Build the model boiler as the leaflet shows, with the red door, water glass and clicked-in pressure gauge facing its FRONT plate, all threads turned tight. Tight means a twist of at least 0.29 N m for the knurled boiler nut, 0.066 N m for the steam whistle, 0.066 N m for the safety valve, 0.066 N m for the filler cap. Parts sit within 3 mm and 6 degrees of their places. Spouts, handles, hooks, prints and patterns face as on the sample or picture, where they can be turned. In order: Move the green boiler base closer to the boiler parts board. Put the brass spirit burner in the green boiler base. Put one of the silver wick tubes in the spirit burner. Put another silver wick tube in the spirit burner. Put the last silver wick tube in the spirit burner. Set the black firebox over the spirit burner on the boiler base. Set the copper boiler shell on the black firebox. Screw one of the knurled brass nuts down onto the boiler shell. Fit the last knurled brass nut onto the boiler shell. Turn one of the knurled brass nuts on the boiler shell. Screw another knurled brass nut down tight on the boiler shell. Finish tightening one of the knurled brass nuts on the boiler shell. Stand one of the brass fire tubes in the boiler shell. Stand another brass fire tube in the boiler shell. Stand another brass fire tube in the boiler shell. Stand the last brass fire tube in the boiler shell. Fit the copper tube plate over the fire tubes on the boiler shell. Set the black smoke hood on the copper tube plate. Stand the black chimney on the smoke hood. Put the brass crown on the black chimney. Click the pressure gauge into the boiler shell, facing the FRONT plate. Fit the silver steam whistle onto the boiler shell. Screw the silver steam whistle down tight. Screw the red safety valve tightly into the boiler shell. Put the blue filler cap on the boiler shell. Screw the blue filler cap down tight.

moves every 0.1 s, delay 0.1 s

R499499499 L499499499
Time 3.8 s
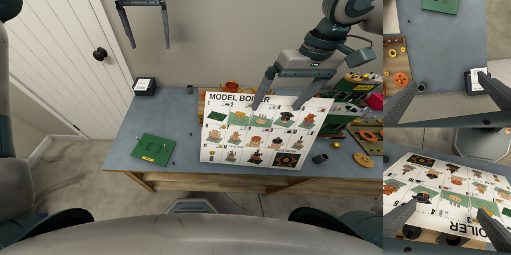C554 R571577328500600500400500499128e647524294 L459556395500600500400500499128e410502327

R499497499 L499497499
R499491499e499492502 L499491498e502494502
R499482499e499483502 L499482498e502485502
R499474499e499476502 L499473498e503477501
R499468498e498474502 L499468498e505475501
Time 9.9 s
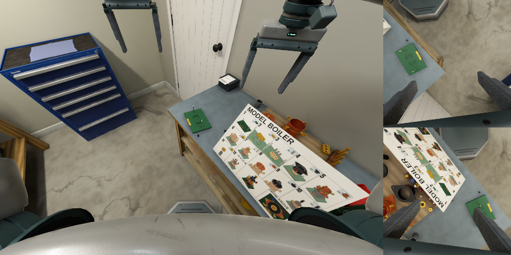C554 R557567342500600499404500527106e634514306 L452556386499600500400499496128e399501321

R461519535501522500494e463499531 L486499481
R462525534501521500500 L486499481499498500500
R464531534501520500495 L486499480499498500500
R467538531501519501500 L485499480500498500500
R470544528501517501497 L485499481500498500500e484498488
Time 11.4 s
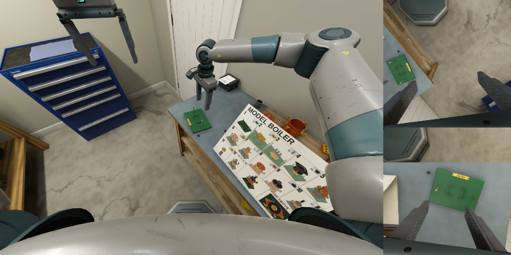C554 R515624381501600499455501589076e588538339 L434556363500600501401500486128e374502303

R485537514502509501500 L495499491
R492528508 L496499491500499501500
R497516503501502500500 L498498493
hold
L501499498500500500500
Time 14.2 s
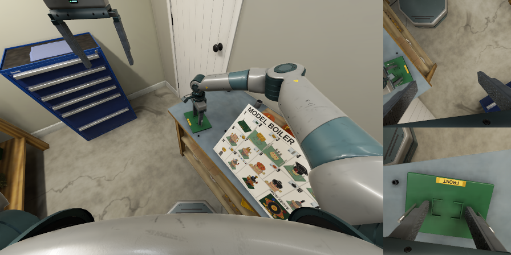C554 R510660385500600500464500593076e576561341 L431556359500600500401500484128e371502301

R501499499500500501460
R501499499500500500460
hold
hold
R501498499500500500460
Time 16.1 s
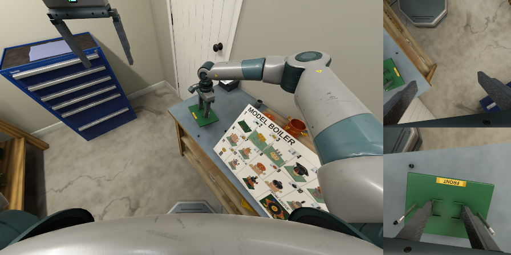C554 R519646386500600500460501592064e586552339 L431556359500600500401500484128e371502299

R547449510500494500500
R547463510501495500500
R545478509501495500500
R547499508501495500500e523501491
R550516509500494500500
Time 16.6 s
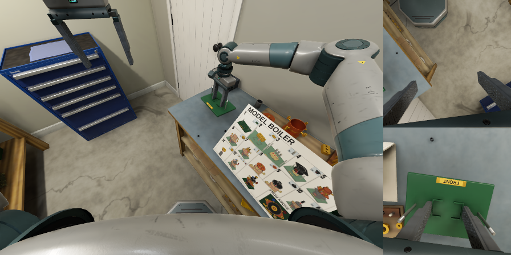C554 R541628391500600500451501587064e601543334 L431556359500600500401500484128e370502300

R551529509500494500500
R549535509500494500500
R543537507500495500500
R536535505500496499500
R524530503501497499500
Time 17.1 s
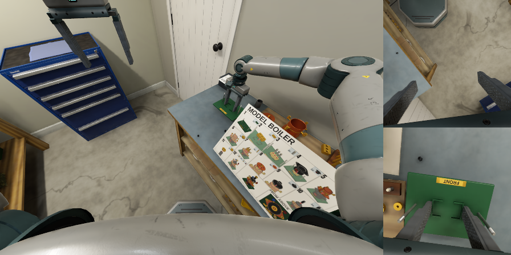C554 R563645396500600499443501582064e611551330 L431556359500600500401500484128e370502300

R512523501
R503511499
hold
hold
hold
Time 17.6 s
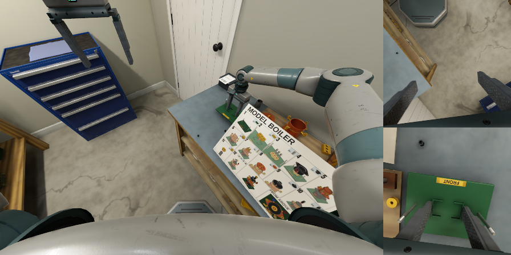C554 R568656397500600500441501581064e612558329 L431556359500600500401500484128e370502299

hold
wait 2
R499492498
R498492498
hold
hold
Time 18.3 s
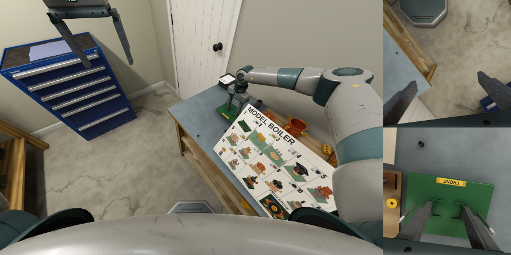C554 R568655397501600500441501581064e612558329 L431556359500600500401500484128e370502300

hold
R499497499
R499502499
R499505499
R499510499500500500512
hold
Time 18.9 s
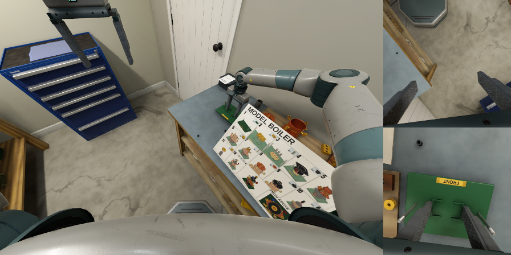C554 R567658397501600500441501581064e611560329 L431556359500600500401500484128e370502300

hold
R501502497
hold
hold
hold
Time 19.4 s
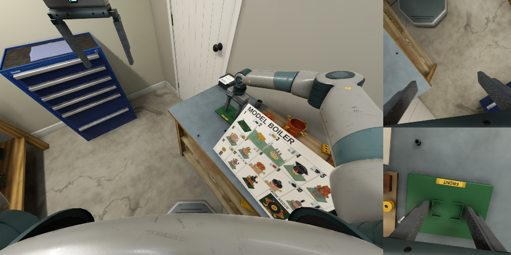C554 R567660398500600500441500581076e610561331 L431556359500600500401500484128e371502301

hold
hold
hold
hold
R501500499
hold
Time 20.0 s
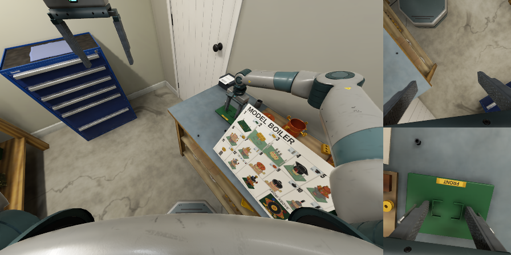C554 R567660398500600500441501581076e610561330 L431556359500600500401500484128e371502301

hold
R501489499
R501477499
R501459499e504475500
R503449496500500500497
R510447493500499500497
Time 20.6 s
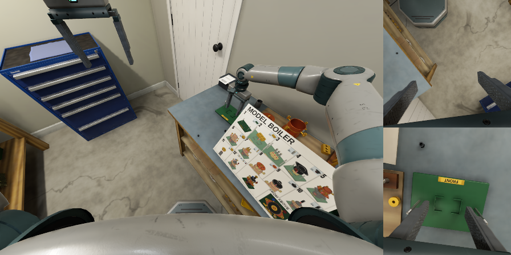C554 R568651398500600500441500581075e612557330 L431556359500600500401500484128e371502300

R520454487500498500500
R535464480500497499500
R547471473500496499495
R552479470500495499500
R551484470501495499497
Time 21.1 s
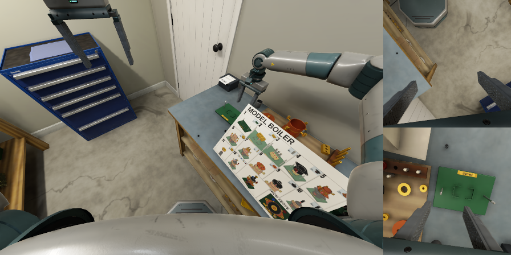C554 R582633390501600501438500578068e625546322 L431556359500600500401500484128e371502300

R549491471501495499500
R550497471500495499496
R555501468500495499500e534501462
R561503465501494499496e536500455
R565503462501494499500
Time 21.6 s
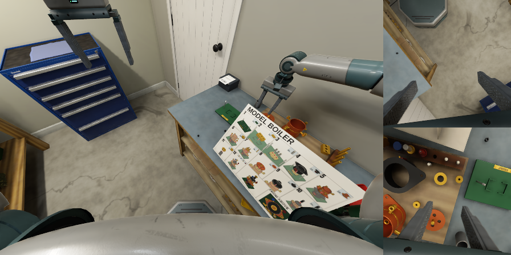C554 R606631377503600502432500573057e643544304 L431556359500600500401500484128e371502301

R566504461501494499496
R566503461501494499500
R566504462501494499496
R566504462501493499500
R566504462501494498496
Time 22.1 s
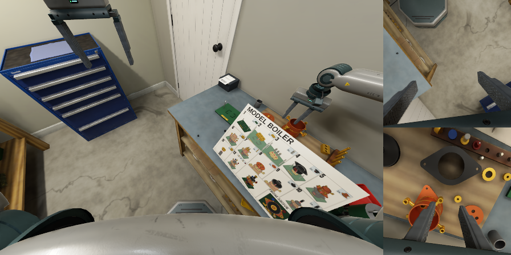C554 R636633360503600505424499565049e659546279 L431556359500600500401500484128e370502301

R566503461501494498500
R566503462501494498496
R565503462501494498500
R564504463501494498497
R557507466501494498500
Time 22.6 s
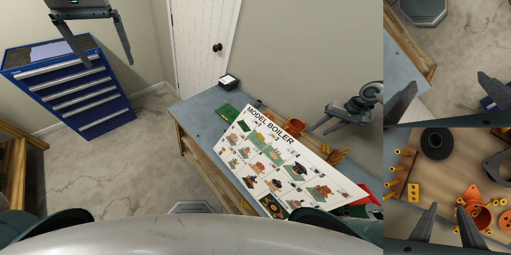C554 R664635344504600507419499558041e666550256 L431556360500600500401500484128e370502301

R548513471500495499500
R536523479500496499500
R524532486
R513534492
R505529496
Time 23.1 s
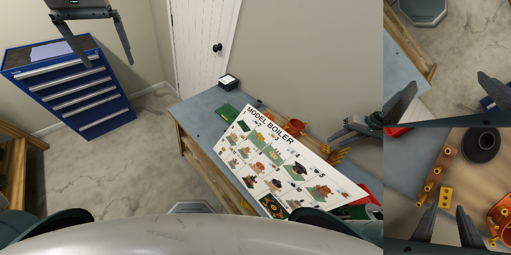C554 R685643333504600508415500552038e667552247 L431556360500600500401500484128e370502302

R501518498
hold
hold
hold
hold
hold
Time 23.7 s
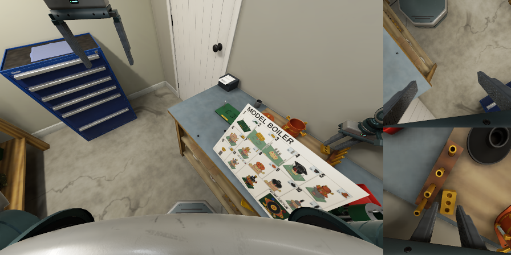C554 R686652332505600508415500552038e667553249 L431556360500600500401500484128e370502301

R498498499
R497498499
hold
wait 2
R500502500
R500506501500499500500
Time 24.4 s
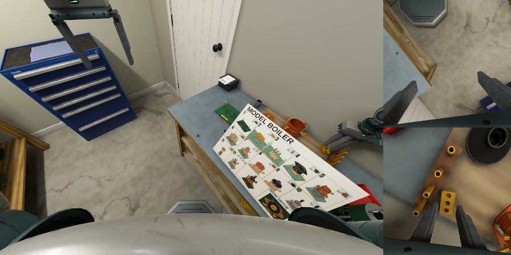C554 R686652332505600508415500552038e667553248 L431556360500600500401500484128e370502301

R500511501
R501513500
R501514499
R500512499e500500509
R499507500e499498507
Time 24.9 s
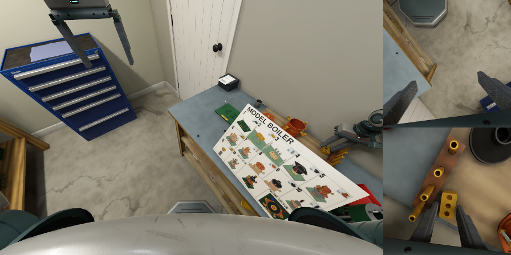C554 R686658332505600508414500551038e667554251 L431556360500600500401500484128e370502301

R499502500501500499500
hold
R499499498500500500495
hold
R499498499500500500495
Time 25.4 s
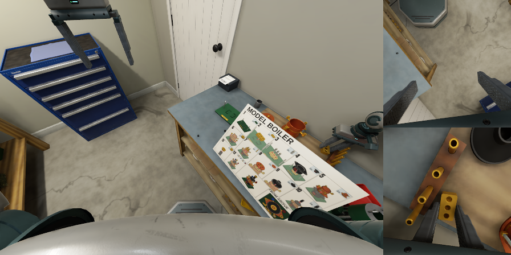C554 R686659332505600508414500551033e667553252 L431556360500600500401500484128e370502301

hold
R499498499500500500495
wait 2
R499488500
R497477501500501500500
R490463505500504500500
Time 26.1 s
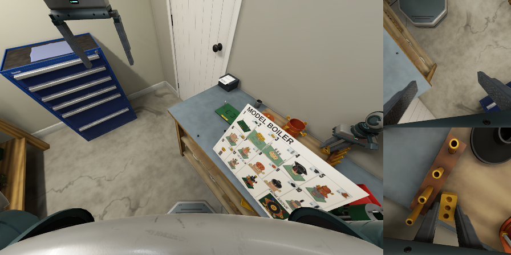C554 R686659332505600508414500551031e666553252 L431556360500600500401500484128e370502301

R480454509500509500500
R467452517500515500500
R456457522500520500500
R448468527500524500500
R445477529500525501500
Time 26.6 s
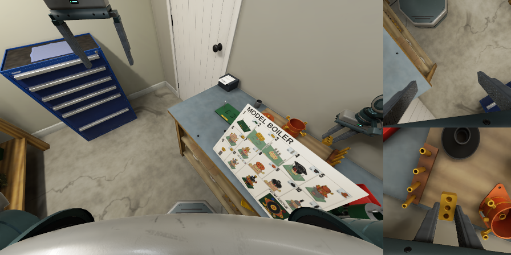C554 R678642337506600508422500562031e667551251 L431556360500600500401500484128e370502301

R445485529500526501500e492491540 Le502500502
R444489528500526502500
R444491528500527501500
R444492529500527501500
R444493529500526501500
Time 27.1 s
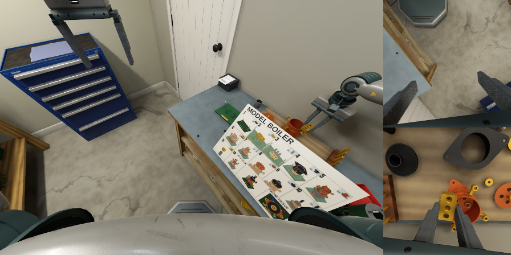C554 R651634352508600504457500590031e663547267 L431556360500600500401500484128e370502301

R444492529500526501500e478492551
R444492529500526500500
R445492528500526500500
R445492528500526500500
R445493528501527500500
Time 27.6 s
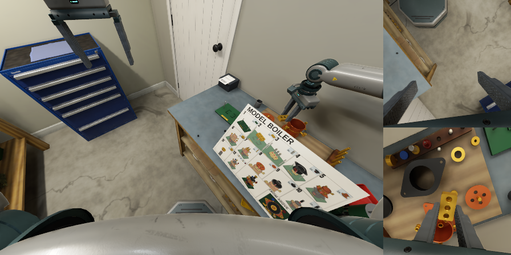C554 R628631364508600500493501600031e653544289 L431556359500600500401500484128e370502301

R444493529501526499500
R445493528501526499500e461496548
R446493527500525499500e459494545
R450494526500524499500
R452499525501523500500
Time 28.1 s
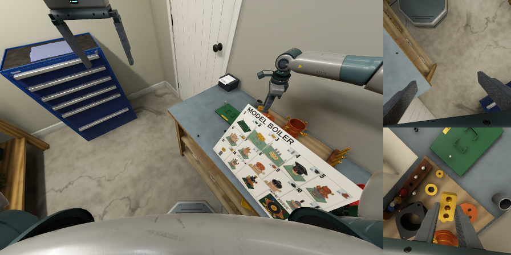C554 R603629377509600496534500594031e638542310 L431556359500600500401500484128e370502301

R454504524501522500500
R453510524501522500500
R451515525501523500500
R455522523501521500500
R463528519501517500500
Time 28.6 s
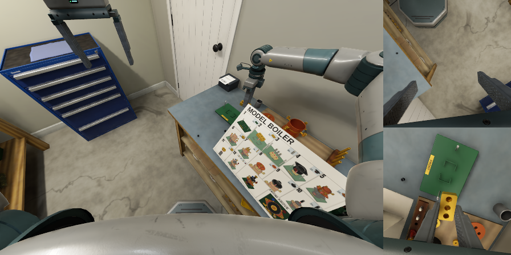C554 R579632391507599493569500573031e619545325 L431556359500600500401500484128e370502301

R476539512501511500500
R486547507501507500500
R494545502
R498534500
R501518499
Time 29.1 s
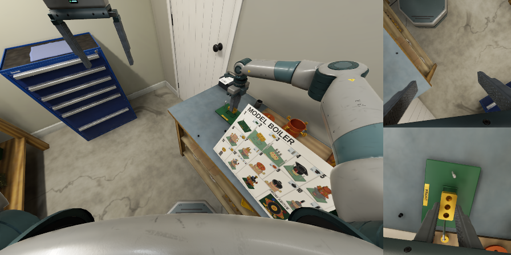C554 R568648396506599492581500559031e607556332 L431556359500600500401500484128e371502300

hold
hold
hold
R500498499
hold
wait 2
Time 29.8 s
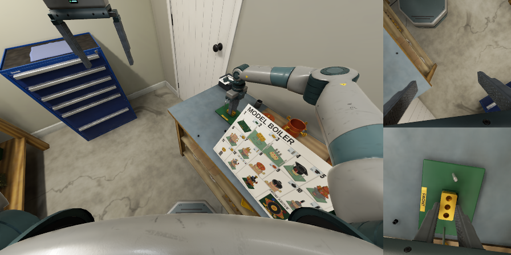C554 R568655397506600492581500559031e606559333 L431556359500600500401500484128e371502300

R501498498
hold
hold
hold
R502499499499501505500
R503500499499502510500
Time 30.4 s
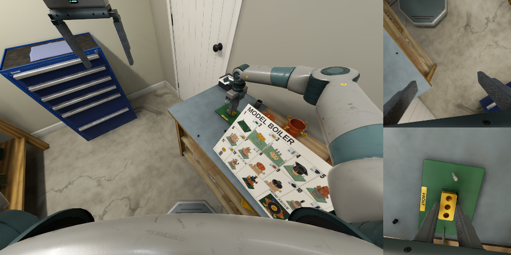C554 R568655396506600492581500559031e606559333 L431556359500600500401500484128e371502300

R503502499499502509500
R502503499
R501502499
R502503498
R501505499501499495500
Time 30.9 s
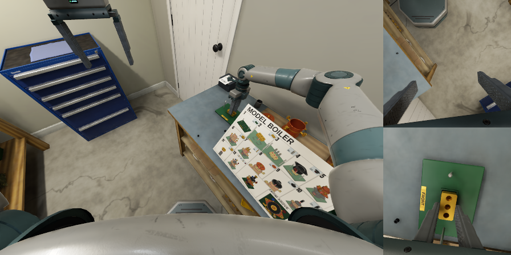C554 R569656397497600491581508558031e609561331 L431556359500600500401500484128e370502301

R501508499501499491500e483499509
R500508499501500491500e483499508
R501507499501500496500e491501504
hold
hold
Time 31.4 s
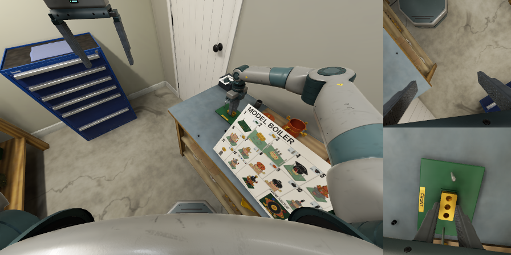C554 R569657397507599491581500558031e605560334 L431556359500600500401500484128e371502301

R502505498
R502504498500500500500
R502500498496500502500
R502495497491500504500
R502496497
